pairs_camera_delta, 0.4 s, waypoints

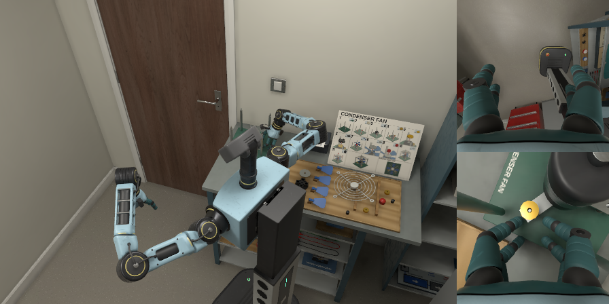R 215 -43 2105, -38 71 60, -11 -68 73, 28, tips 19 -22 131, 19 23 131, -19 22 131, -19 -22 131. L -347 247 1423, 4 73 68, 64 -54 54, 112, tips 19 66 131, 19 -66 131, -19 -66 131, -19 66 131. Base. Camera 1457, -4 -73 -69

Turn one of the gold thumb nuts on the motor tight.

R: position x=-16 y=-1 z=+3 rotation rx=+0.0 ry=+0.1 rz=+0.0 grip=+1 thumb thumb_x=+0 thumb_y=-1 thumb_z=+0 index index_x=+0 index_y=+0 index_z=+0 middle middle_x=+0 middle_y=+0 middle_z=+0 ring ring_x=+0 ring_y=+0 ring_z=+0 | L: position x=+0 y=+0 z=+0 ring ring_x=+0 ring_y=+0 ring_z=+0 | base forward=+0 left=+0 turn_left=+0.0
